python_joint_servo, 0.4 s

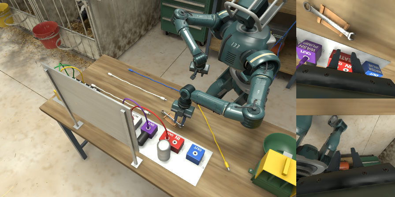R joints 108 3 -107 111 -62 88 41, 262 -24 926, -21 -36 -91, 85 -52 1, 30. L joints 92 57 -97 107 -105 84 -76, 484 291 906, 20 15 -97, -78 62 -7, 30. Torso joints 355. Base. Camera 715 920 1889, -8 -65 -76, -98 19 -6
right.servo_j([1.876, 0.057, -1.875, 1.930, -1.078, 1.533, 0.707])
right.gripper.move(0.030)
left.servo_j([1.607, 0.992, -1.688, 1.874, -1.834, 1.470, -1.324])
left.gripper.move(0.030)
torso.move(0.355)
base.move(0.000, 0.000, 0.000)

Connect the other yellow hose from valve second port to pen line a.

right.servo_j([1.839, -0.057, -1.865, 1.867, -1.043, 1.483, 0.847])
left.servo_j([1.626, 0.947, -1.733, 1.810, -1.986, 1.487, -1.465])
